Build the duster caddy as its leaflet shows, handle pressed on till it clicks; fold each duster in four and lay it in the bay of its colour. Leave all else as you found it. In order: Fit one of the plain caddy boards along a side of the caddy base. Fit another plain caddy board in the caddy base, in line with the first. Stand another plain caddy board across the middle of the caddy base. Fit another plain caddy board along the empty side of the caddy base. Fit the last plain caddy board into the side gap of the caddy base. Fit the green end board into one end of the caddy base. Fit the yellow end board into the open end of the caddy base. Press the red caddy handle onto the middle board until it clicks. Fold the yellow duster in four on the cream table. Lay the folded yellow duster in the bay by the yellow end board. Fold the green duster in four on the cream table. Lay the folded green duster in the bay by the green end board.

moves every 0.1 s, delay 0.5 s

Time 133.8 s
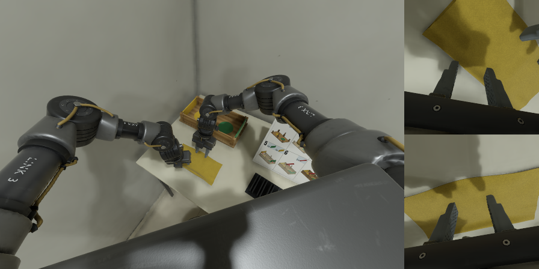C555 R503681343486596477584499446046e562581342 L481680328512598518599488496041e425572309 E484555

L510501496504515502500e504505499
L510501496503515502500e504505499
L508501497503512502500
L506501498503509501500
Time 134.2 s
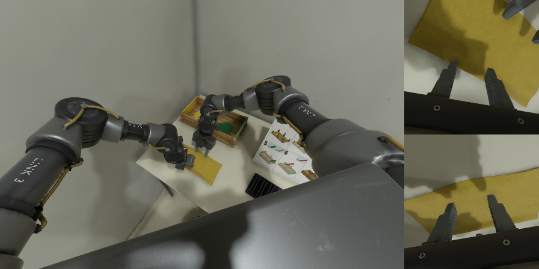C555 R503681343485596477584500445049e562581342 L485681327512597519596494473044e429574309 E484555

L503500499502505500500
hold
hold
R499508501 L499508500
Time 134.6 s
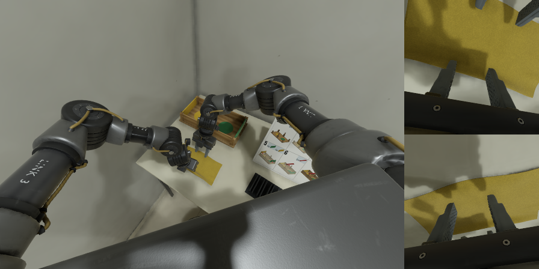C555 R503681343485596477584500445049e562581342 L489681325513597522588499452047e431576309 E484555

R498516501501499499500 L498515499499499500500e497516495
R498517500 L499516499e496520493
R498513501 L499513500e496516494
R499508500 L499508499
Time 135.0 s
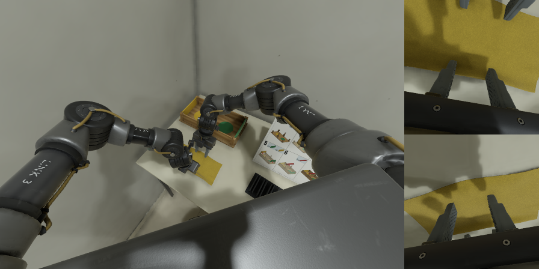C555 R503681343485596477584500445049e562581342 L491681325514596523585501447047e431576309 E484555

R500504499500500501487 L499504497500500500490
R500502498
R500502498500500500490 L499502499500500500490
R499502499500500499490 L499502499500500500490
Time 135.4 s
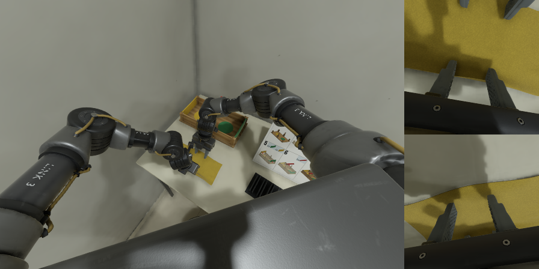C555 R502687343486596477584499446049e558585341 L490687325514597522585500447047e430583306 E484555

R499502499500500500490 L498502499500500500490
R499502498500500500490 L498502498500500500490
R500502498500500500490 L499502498500500500490
L499502499499500500493
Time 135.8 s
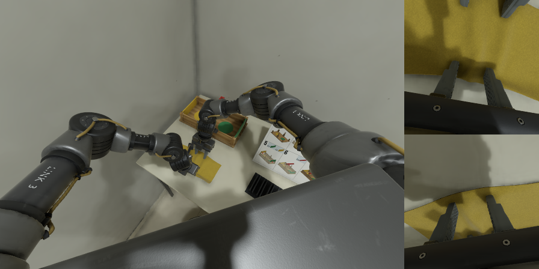C555 R502688344485596478584500446038e558585341 L490688325514596523585500447037e430584306 E484555

hold
R500502500500500500490
R500502500500500500490 L499502500500500500494
R500502500500500500492 L499502500500500500494
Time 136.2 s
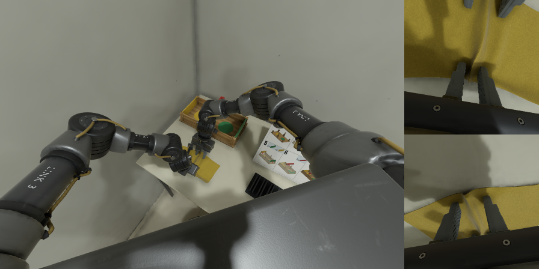C555 R501688343486597478584500446036e558585341 L490688324514596523585500447017e429584306 E484555

R500502500500500500492
R501502501500500500492
R501502501500500500493
R501502501500500500495
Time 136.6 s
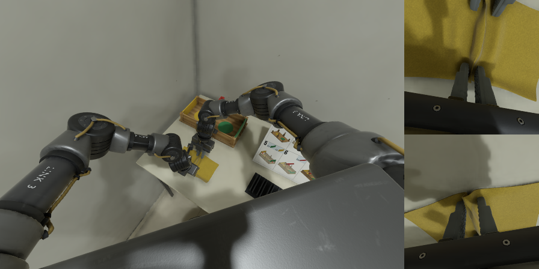C555 R501688343486596478584500446016e558585341 L489687324514596523585500447006e429584306 E484555

hold
hold
hold
hold
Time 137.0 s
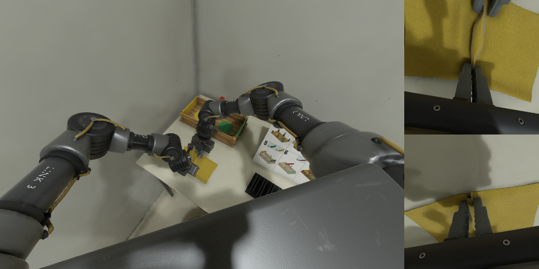C555 R501688343486596478584500446010e558585341 L490687324514596523585500447004e429584306 E484555

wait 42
R498488503501501501500 L497488501500500502500
R496474505502501502500 L494474504501499503500
R493463506502501503500 L492463507502498504500
R490459506502501504500e510474508 L490460507503498505500
R484460510503502505500 L484460510503499505500
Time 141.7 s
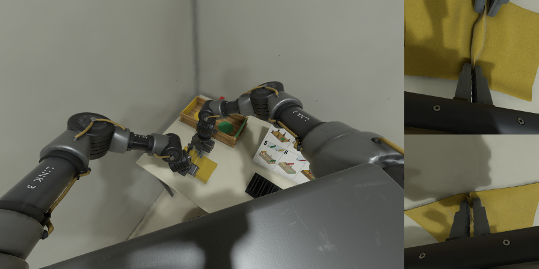C555 R501688343485596477585500447007e559585341 L490687324514596523585500447004e429584306 E484555

R477464515504502506500 L477465514503499506500
R472473519503502506500 L471473519504498507500
R467478522503502506490 L467478522504497507500
R466481522504502506500 L466481522504497507500
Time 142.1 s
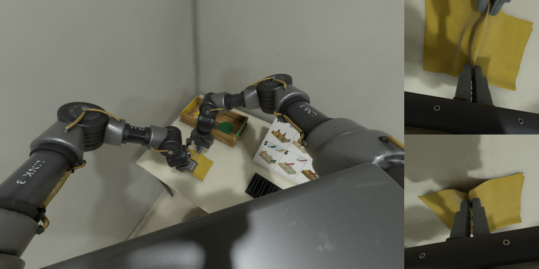C555 R498674345481596481583506445006e563577343 L486674326509596526586506449004e428573309 E484555

R470483519504502506500 L470484519503498506500
R491495505503502505500 L491495505502499504500
R515508491 L515507491502499503500
R531512482 L531512482
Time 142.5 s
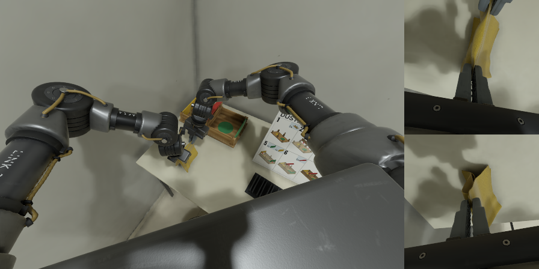C555 R489662352473595486581514443006e562571345 L477662333501595531586515451004e425564311 E484555

R536510480 L536510480
R535510478 L535510479e536509502
R532510478500500500500e534504496 L533511479
R530513479 L531514480
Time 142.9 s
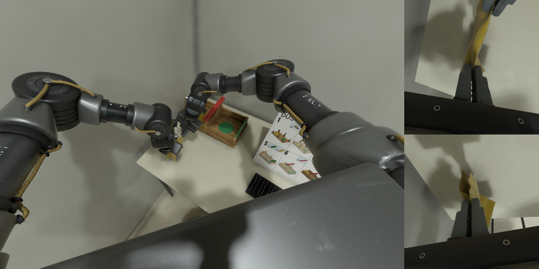C555 R482658356466594491578523442003e559569345 L469658337493594534586523454004e423558311 E484555

R530517480 L530517481
R529522482 L529522482
R527525484 L527524484e522529491
R522528486 L522527487e514535489
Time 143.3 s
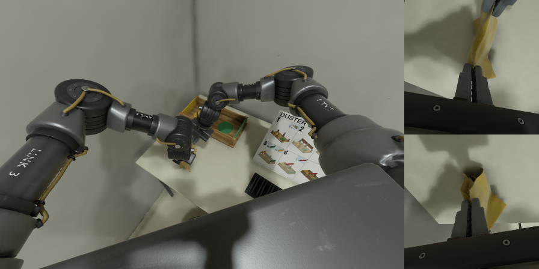C555 R497663346465593492578524442003e576574344 L484663328492593535586525455004e440564311 E484555

R516528490 L516528490e509537487
R511526492 L511526492e505533487
R509522494500500500521 L508522493500500499520e502528488
R506513496 L505514496e500517493
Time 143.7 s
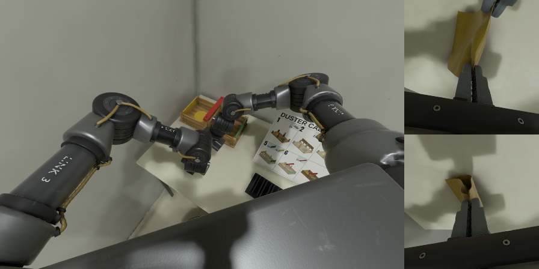C555 R509672339465593491578524442003e588579340 L497672320492593535586525455004e453574308 E484555

Le500506498
R500500500
L500499500
hold
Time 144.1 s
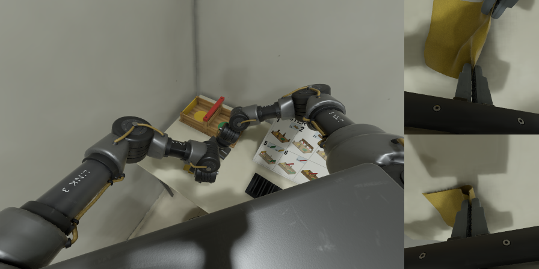C555 R515682335465593491578523442003e591584337 L503682317492593535586524455004e456586304 E484555

R500498500 L500499499
R503490501 L501492497
R507480502 L501485494
R510473503500500499500 L497483493500499500503
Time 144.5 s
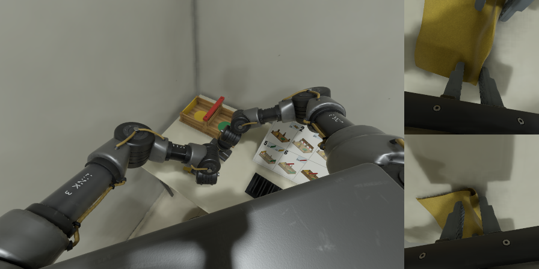C555 R515684334465593491578524442024e592586336 L503684316492593535586524455024e456590302 E484555

R513469504501500498507 L491486493499497500506
R515464505501499497500e512470505 L485488493499495499500e490489506
R517459507501499496512 L479490492498494498506e488483508
R519456508501499495500 L471492492498492498500e483478510
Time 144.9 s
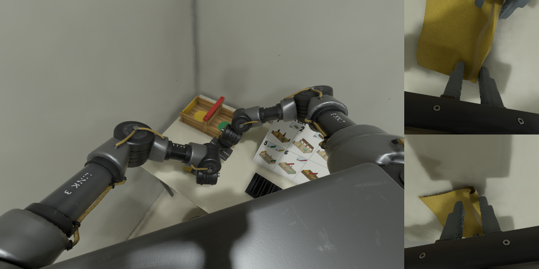C555 R517680335465593491578524442024e595583336 L504681315493593535586524455024e456588303 E484555

R519456507501499494506 L466494492497490498506e474482509
R519456508501499494500 L464495491497489497500e469490505
R519455508501499495505 L463495491497489497505e467490504
R518456508500499495500 L466495492498490497500e469490503
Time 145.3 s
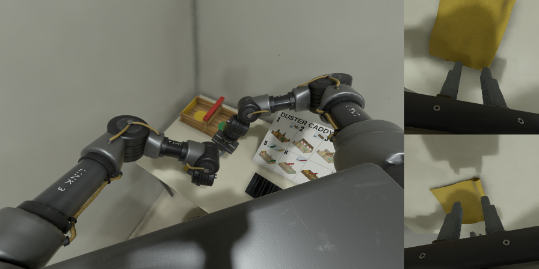C555 R522667337468594492579522443036e599575337 L499676312492594534588522459035e453585305 E484555

R517458507500499495500 L471495494498491497503e471492501
R515466506501500496500 L476497495498493498500e478490501
R511476504501500497500 L481497496499494499500e488487502
R506488502 L489498497e494491502
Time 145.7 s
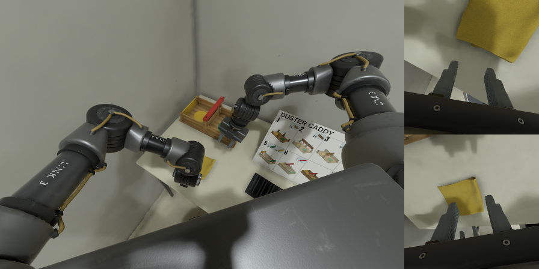C555 R532645341476597495581517444047e605557338 L483673308491596528595517474047e440577309 E484555

R502496501499500499503 Le498496501
hold
hold
hold
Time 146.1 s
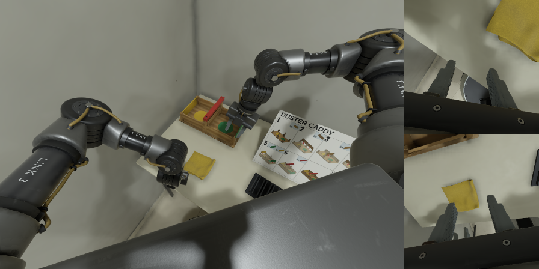C555 R538630343482598496582513445047e609546336 L472671306491596525598513484050e430573310 E484555

hold
hold
B500500497
B500500489
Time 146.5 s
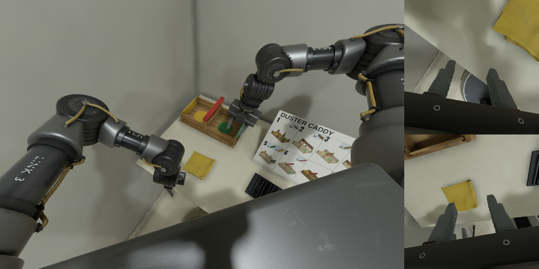C555 R539630343482598495582512445050e608545336 L471671306491596525598513485050e430572309 E484555

B500500477
L501500500 B500500465
R503500499 L502500500500500500500 B500500454
B500500445
B500500437
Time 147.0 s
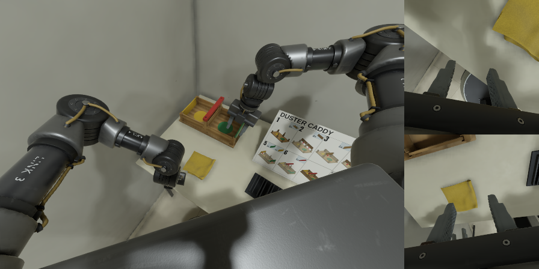C555 R539630343482598495583512445050e608545337 L471671306491596525598513485050e430572309 E484555

B500500431
B500500426
L501500500 B500500424
R501500499 B500500422
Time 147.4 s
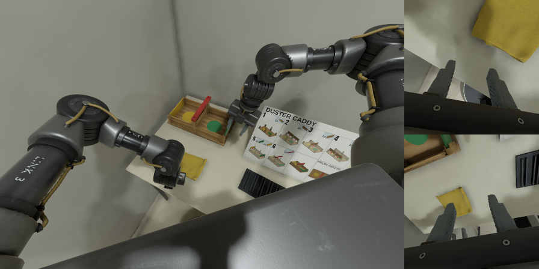C555 R539630343483598495583512445050e606545338 L471671306491596525598513485050e428572308 E484555

B500500424
B500500427
B500500432
B500500438
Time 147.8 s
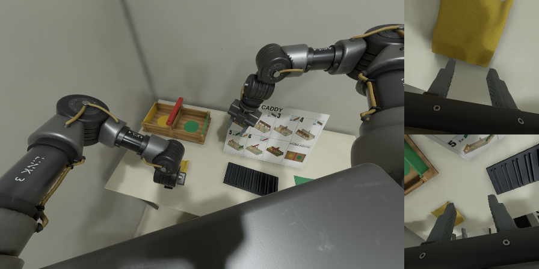C555 R539630343482598495583512445050e605545339 L471671306491596525598513485050e427572307 E484555

R498499500 B500500446
B500500456
B500500466
L498500499 B500500479
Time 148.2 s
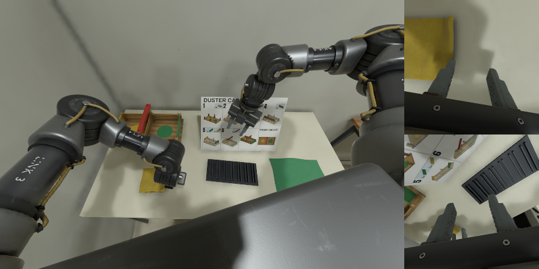C555 R539630343482598495582512445050e608545336 L471672306491596525598513485050e430572309 E484555

R498500500 B500500491
R497500500
hold
hold
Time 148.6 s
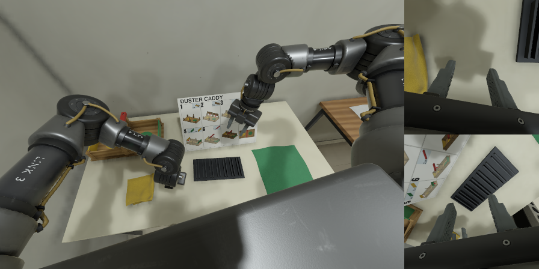C555 R539630343482598495582512445050e607545338 L471671306491596525598513485050e429572309 E484555

hold
hold
E506500
E527500
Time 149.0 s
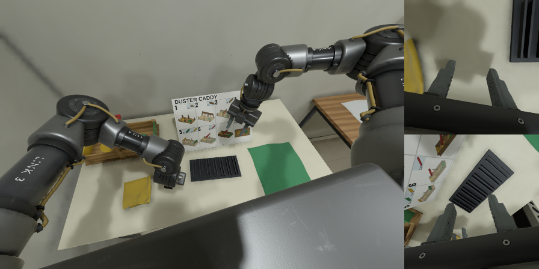C555 R539630343482598495582512445050e608545336 L471672306491596525598513485050e430572310 E484555

E557500
E586500
E600500
E592500
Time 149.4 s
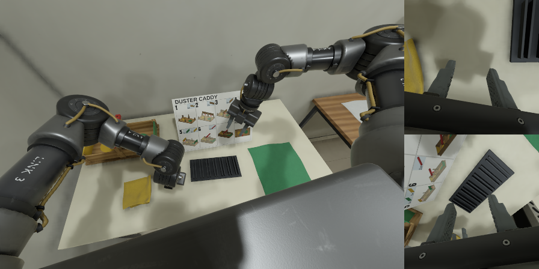C555 R539630343482598495582512445050e608545336 L471672306491596525598513485050e430572310 E484555

E565500
hold
hold
hold
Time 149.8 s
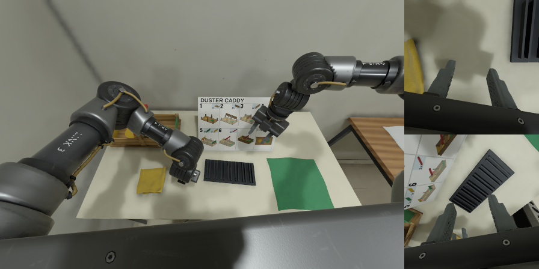C555 R572630327482598501562512422050e636545299 L496672312499596527589513456050e458572328 E502555

hold
hold
hold
R508487498499500498500 L487504504499496499500
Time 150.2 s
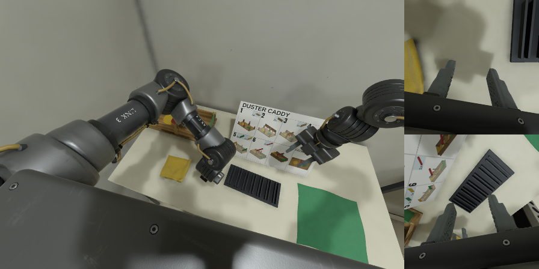C555 R591630310482598504543512411050e648545269 L514672312505596526577513438050e480572336 E514555

R518474497499500496500e502475492 L474508509498492498500
R525463497499499494500e501458488 L463511513497489497500
R529456495498499493500e498448485 L456513515496487497500
R530453494497500492500e495450485 L453515515496485496500
R530455494497500492500e493454484 L455514514496486496500e427517504
R526462496498500494500e494464486 L463511513497488496500e434516500
